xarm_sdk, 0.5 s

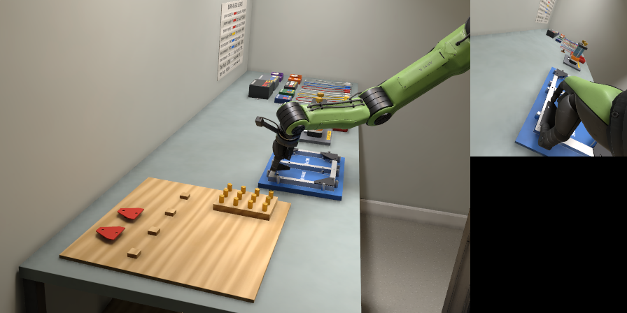R 395 -568 53, 5 -16 -98, -88 -47 3, 33, tips 15 14 110, 15 79 111, 6 45 64, -10 43 57. Base. Camera 1475 223 592, -70 -62 -36, -68 73 7
arm.set_servo_cartesian([394.7, -568.0, 53.3, 178.2, -9.8, -61.6])
arm.set_gripper_position(288)
arm.move_thumb(15.3, 14.3, 110.2)
arm.move_index(15.2, 79.3, 111.1)
arm.move_middle(6.3, 44.5, 64.1)
arm.move_ring(-10.0, 42.6, 56.9)
base.move(0.0, 0.0, 0.0)

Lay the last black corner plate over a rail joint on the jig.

arm.set_servo_cartesian([398.3, -568.3, 34.1, 179.2, -9.7, -61.0])
arm.set_gripper_position(155)
arm.move_thumb(15.1, 17.6, 109.5)
arm.move_index(15.9, 76.0, 110.9)
arm.move_middle(6.3, 44.6, 64.0)
base.move(0.2, 0.0, 0.0)
